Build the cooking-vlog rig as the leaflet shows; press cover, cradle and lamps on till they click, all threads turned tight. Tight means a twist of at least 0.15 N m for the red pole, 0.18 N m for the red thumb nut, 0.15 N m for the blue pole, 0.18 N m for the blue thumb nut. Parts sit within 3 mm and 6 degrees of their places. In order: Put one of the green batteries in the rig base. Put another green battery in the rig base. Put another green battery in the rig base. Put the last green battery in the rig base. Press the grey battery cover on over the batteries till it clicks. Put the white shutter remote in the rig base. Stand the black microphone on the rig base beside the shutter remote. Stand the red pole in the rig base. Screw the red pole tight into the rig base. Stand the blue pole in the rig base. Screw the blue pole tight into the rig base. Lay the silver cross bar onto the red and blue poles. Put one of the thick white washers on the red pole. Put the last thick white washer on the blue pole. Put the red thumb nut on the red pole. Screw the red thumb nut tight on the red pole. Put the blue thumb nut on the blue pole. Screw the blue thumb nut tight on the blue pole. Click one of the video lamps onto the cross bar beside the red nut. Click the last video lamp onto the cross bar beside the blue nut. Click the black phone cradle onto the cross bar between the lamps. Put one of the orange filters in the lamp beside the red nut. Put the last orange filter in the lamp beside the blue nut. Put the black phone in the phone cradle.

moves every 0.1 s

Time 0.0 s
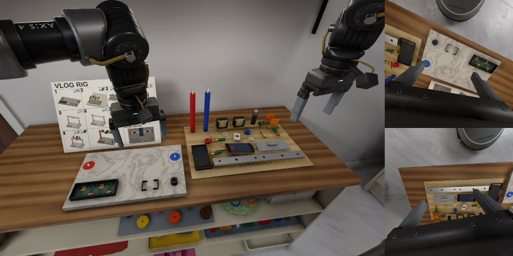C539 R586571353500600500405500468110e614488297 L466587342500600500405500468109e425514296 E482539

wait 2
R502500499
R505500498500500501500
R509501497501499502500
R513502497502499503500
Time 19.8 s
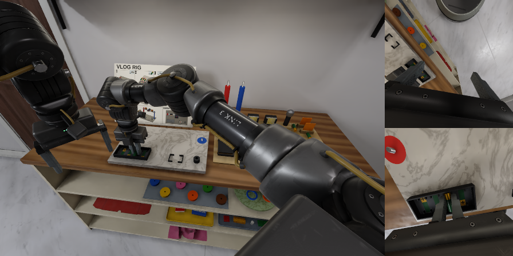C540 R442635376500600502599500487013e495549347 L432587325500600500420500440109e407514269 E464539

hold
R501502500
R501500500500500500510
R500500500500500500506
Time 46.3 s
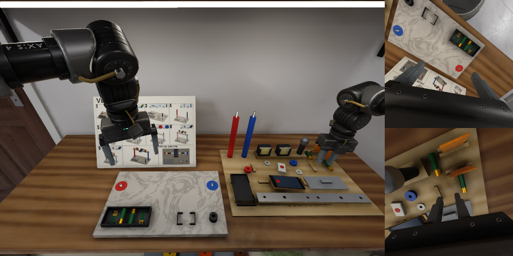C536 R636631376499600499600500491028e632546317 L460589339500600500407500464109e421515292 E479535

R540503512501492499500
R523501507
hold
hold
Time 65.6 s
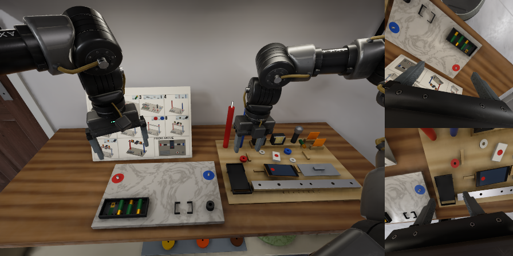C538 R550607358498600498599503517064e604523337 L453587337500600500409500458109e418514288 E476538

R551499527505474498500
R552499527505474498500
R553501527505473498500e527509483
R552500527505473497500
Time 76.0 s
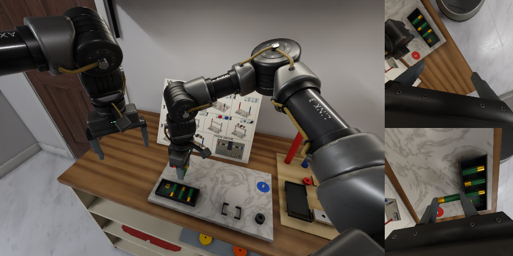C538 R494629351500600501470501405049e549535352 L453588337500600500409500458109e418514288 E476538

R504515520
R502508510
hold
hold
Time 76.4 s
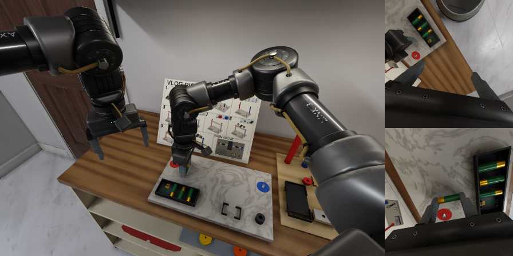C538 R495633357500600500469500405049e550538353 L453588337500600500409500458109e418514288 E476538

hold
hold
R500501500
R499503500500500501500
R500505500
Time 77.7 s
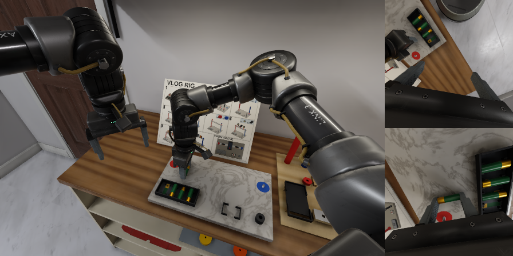C538 R494636357499600501470501405049e550540353 L453588337500600500409500458109e418514288 E476538

R500500499499500500506
hold
R500499500
hold
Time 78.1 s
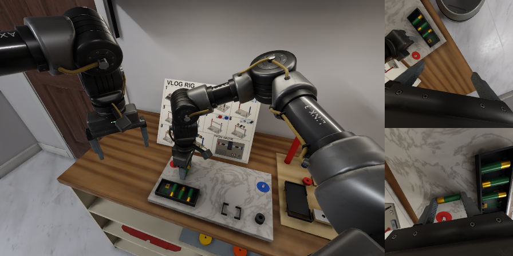C538 R494636356499600500470500405055e550540353 L453588337500600500409500458109e418514288 E476538

hold
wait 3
R500492500
R500485500500499500500
R500483500500493500500
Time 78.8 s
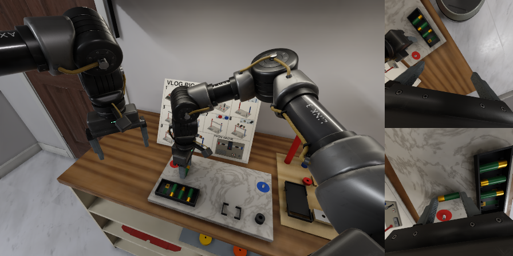C538 R494633356499600500470500405055e550538353 L453588337500600500409500458109e418514288 E476538

R501488499500484499500e498486497
R501493500500474499500
R500496500500468500473
R500498500500465500500
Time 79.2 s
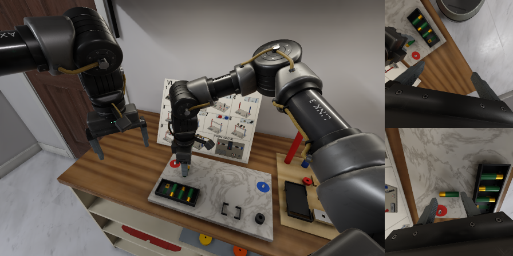C538 R495630357500600500499500400055e550534352 L453588337500600500409500458109e418514288 E476538

R500498499500464500500
R501498499500464500500
R501498499500464500500e496490497
R501499500500464500500
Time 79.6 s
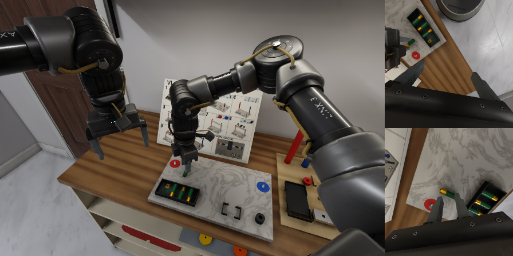C538 R495629356500600500539500408028e549532351 L453588337500600500409500458109e418514288 E476538

R500498500500464500500
R500499500500464500500
R500498500500464500500
R500497500500464500500
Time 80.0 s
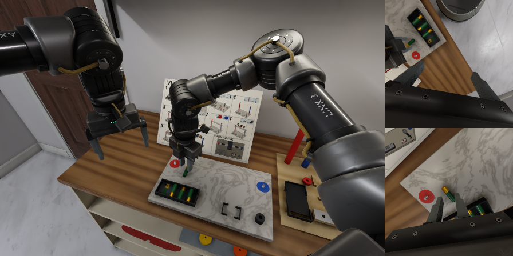C538 R495629356500600500580500441028e548529350 L453588337500600500409500458109e418514288 E476538

R500496500500466500500
R500497500500478500500
hold
hold
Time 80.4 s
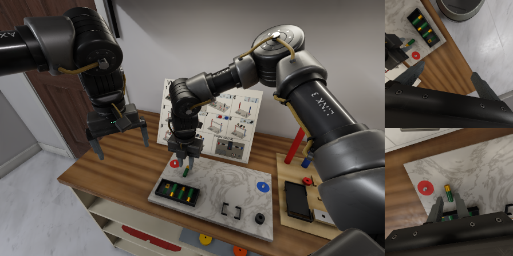C538 R495628356500600500595500469028e548527350 L453588337500600500409500458109e418514288 E476538

R500500500500500500500
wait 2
R501506499e498500500
R501512500501499500500
R500517500
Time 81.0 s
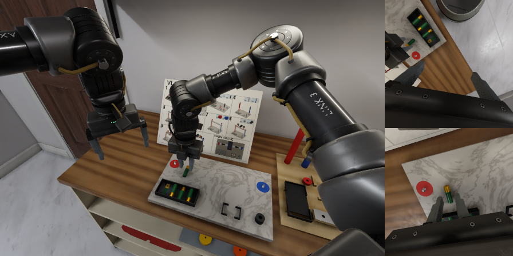C538 R495629356500600500595500469028e547528350 L453588337500600500409500458109e418514288 E476538

R500517500501499500500
R500515499
R500510500
hold
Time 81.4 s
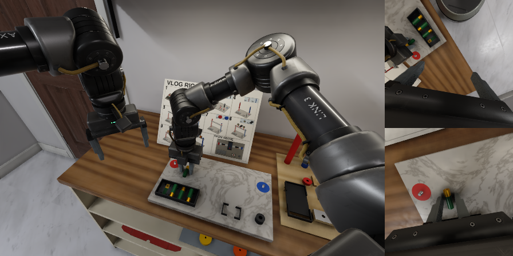C538 R495635356500600501596500470028e546532351 L453588337500600500409500458109e418515288 E476538

hold
hold
R500500500500499500472
hold
hold
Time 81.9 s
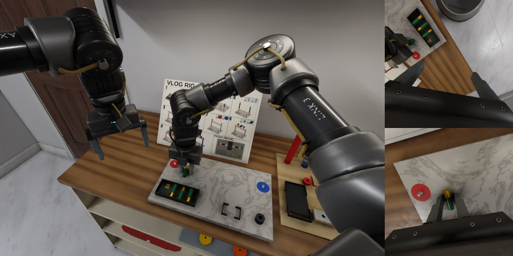C538 R495636356500600501596500471028e546532351 L453588337500600500409500458109e418515288 E476538

hold
hold
hold
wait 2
R500494499
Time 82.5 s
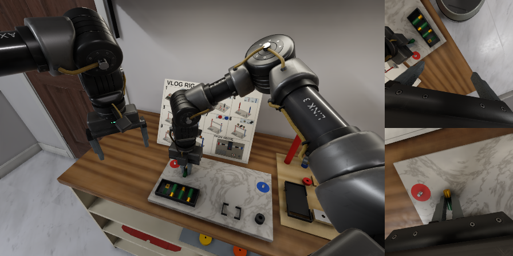C538 R495636356500600501596500471013e546532351 L453588337500600500409500458109e418515288 E476538

R500489499
R500485500
R501486500
hold
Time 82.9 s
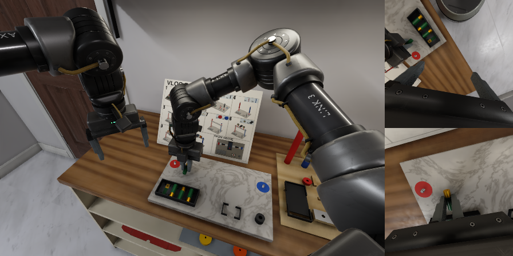C538 R495631356500600501596500471013e547529350 L453588337500600500409500458109e418515288 E476538

R500496500
hold
hold
Re502504501
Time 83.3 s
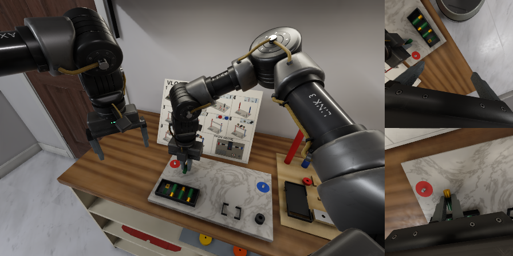C538 R495630356500600501596500471013e547528350 L453588337500600500409500458109e418514288 E476538

Re506513504
Re508520506
Re510525507
Re510528507
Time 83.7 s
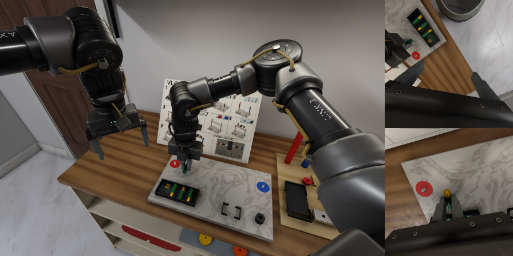C538 R495630356500600501596500471013e550534352 L453588337500600500409500458109e418514288 E476538

Re507523505
hold
hold
hold
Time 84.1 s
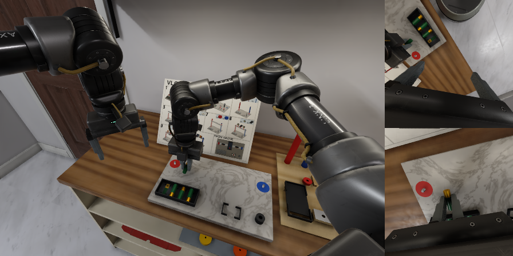C538 R495630356500600501596500471013e552540353 L453588337500600500409500458109e418514288 E476538

R500500496501501500500
R499500492e498495499
R499500489501501500500e498494499
R499499490e496491498
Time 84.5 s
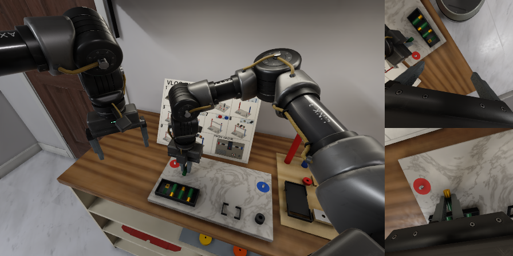C538 R495630353500600502595500470013e551539353 L453588337500600500409500458109e418514288 E476538

R499499493
hold
hold
hold
R500497500 L500498500
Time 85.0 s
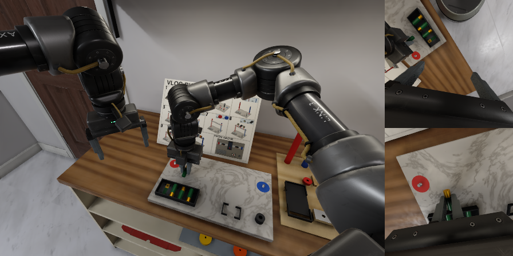C538 R495630352500600502595500470013e551538353 L453588337500600500409500458109e418514288 E476538

R500491499e500491500 L500491500e500491500
R500482500e500482500 L500482500e500482500
R500474500e500475500 L500474499e500475500
R500471499e501473500 L500471499e501474499
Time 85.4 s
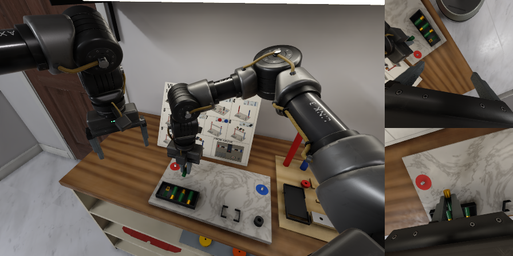C538 R495630352500600502595500470013e551537353 L453587337500600500409500458109e418514287 E476538

R500473499e501474500 L500473499e501475499
R500478500e500477500 L500478500e500477500
R500485500e499483501 L500486500e498483502
hold
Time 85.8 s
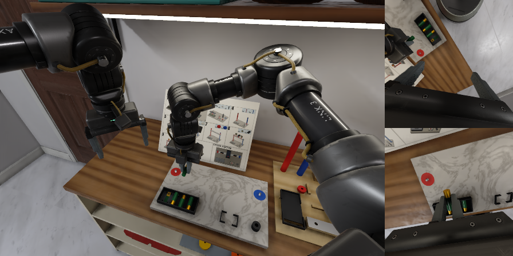C538 R495629352500600502595500470013e551536353 L453586337500600500409500458109e418513288 E476538

R500499500
hold
hold
hold
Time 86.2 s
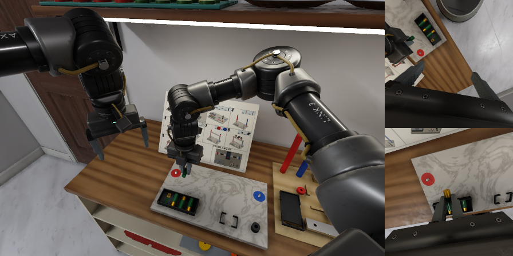C538 R495630352500600502595500470013e551538353 L453588337500600500409500458109e418515288 E476538

B500500501
B500500510
B500500526
R498500500 B500500540
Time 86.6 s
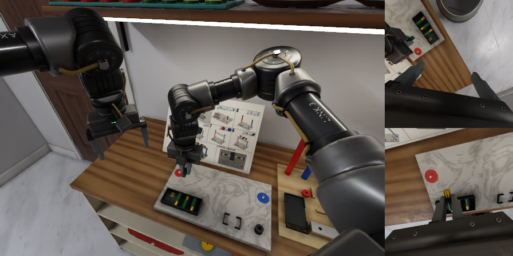C538 R495630352500600502595501470013e552538352 L453588337500600500409500458109e418515289 E476538

L496499499 B500500543
B500500533
L500499499 B500500516
R503500500 L504500500
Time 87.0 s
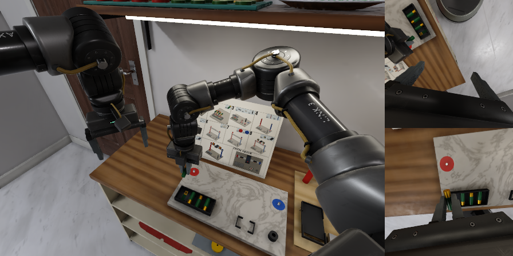C538 R495630352501600502595500470013e551538353 L453588337500600500409501458109e418515288 E476538

R504500500 L505500501
hold
hold
hold
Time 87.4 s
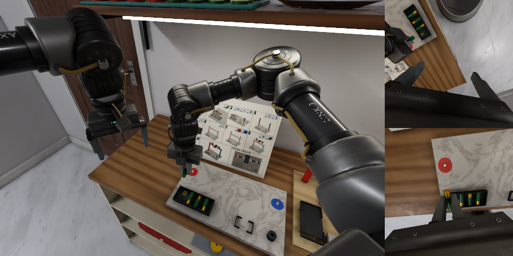C538 R495630352500600502595500470013e551538353 L453588337500600500409500458109e418515288 E476538

hold
hold
hold
E488503
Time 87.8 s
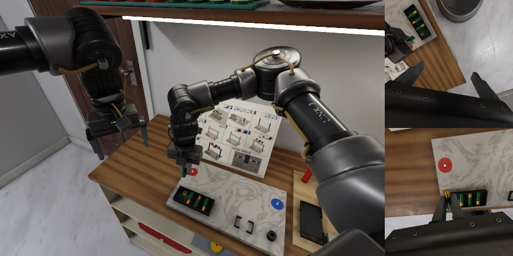C538 R495630352500600502595500470013e550538353 L453588337500600500409500458109e417515288 E476538

E462508
E427515
E397521
E383524
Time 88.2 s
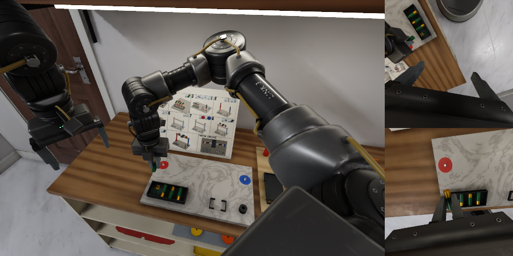C542 R460629346500600502600500498013e513537362 L424587319500600500425500434109e404513262 E459541

E387523
E412517
hold
hold
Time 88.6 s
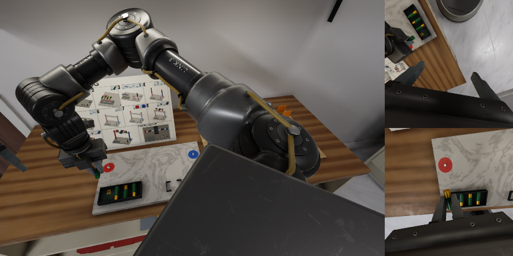C546 R422628325499600502594500533013e466535358 L398585288500600500452500412109e399512227 E439545

hold
hold
hold
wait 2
R504506494500502500500
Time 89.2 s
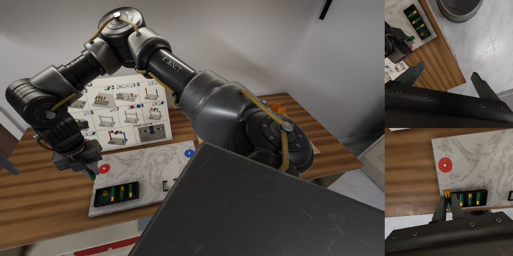C546 R420628323499600502594500535013e464535358 L397585286500600500454500411109e399512225 E438545

R508514487500503500500
R512525478500505500500
R513531474499507500500
R511531476499508500500
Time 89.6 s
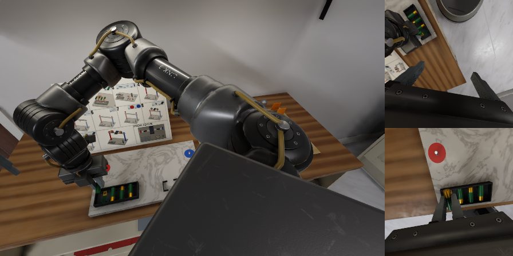C546 R425637315499600501596500527013e461541356 L397585286500600500454500411109e399512225 E438545

R506524483498507499500
R502514491
hold
hold
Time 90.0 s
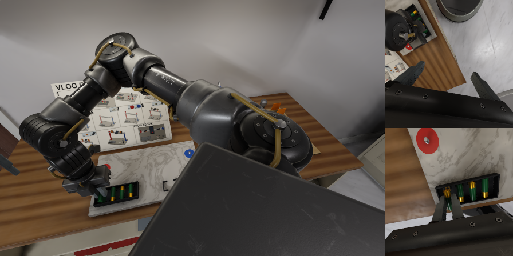C546 R426642312500600500597500523013e459547355 L397585286500600500454500411109e399512225 E438545

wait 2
R500501500
R500503501
R500505501
R500505500
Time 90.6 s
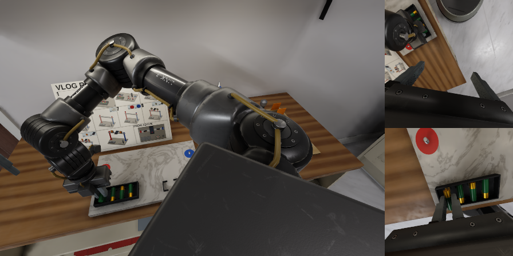C546 R426643312500600500597500523013e459548355 L397585286500600500454500411109e399512225 E438545

R500504499
R500503498
R501503499
R501504499
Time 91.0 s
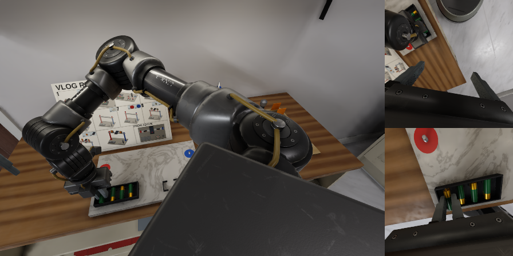C546 R425645312500600500597500523013e459549355 L397585286500600500454500411109e399512225 E438545

R501506500
R500508500
R500509500
R500509500
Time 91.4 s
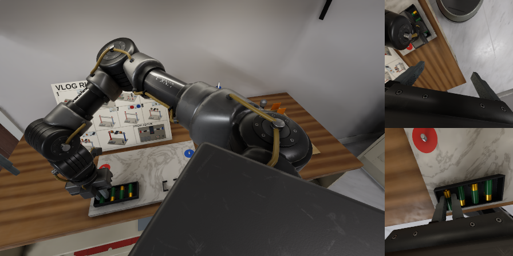C546 R425646312500600500597500523013e458550355 L397585286500600500454500411109e398512225 E438545

R500510500
R500510500
hold
R501505501
